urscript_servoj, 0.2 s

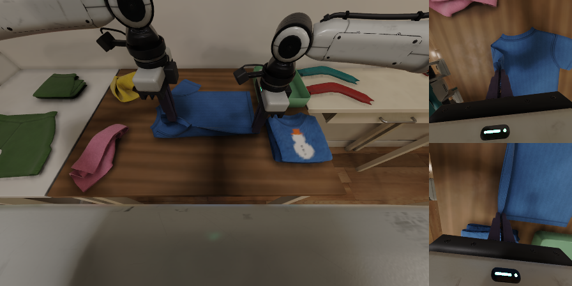R joints 98 37 -98 106 96 -85 -21, 433 -138 45, 0 0 -100, 100 0 0, 4. L joints 105 34 -98 103 102 -88 -24, 439 130 96, 0 0 -100, 100 -4 0, 4. Torso joints 270. Base. Head 0 58. Camera 138 0 424, 53 0 -85, 0 -100 0
servoj([1.7137, 0.6389, -1.7184, 1.8552, 1.6688, -1.4793, -0.3684]) # right
rq_move(247) # right
servoj([1.8325, 0.6017, -1.7081, 1.8046, 1.7867, -1.5352, -0.4251]) # left
rq_move(247) # left
set_torso([0.270])
set_base([0.000, 0.000, 0.0000])
set_head([0.0016, 1.0178])

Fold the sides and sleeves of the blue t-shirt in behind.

servoj([1.7094, 0.6331, -1.7176, 1.8360, 1.6664, -1.4789, -0.3821]) # right
rq_move(255) # right
servoj([1.8087, 0.5766, -1.7001, 1.7271, 1.7632, -1.5399, -0.5962]) # left
rq_move(254) # left
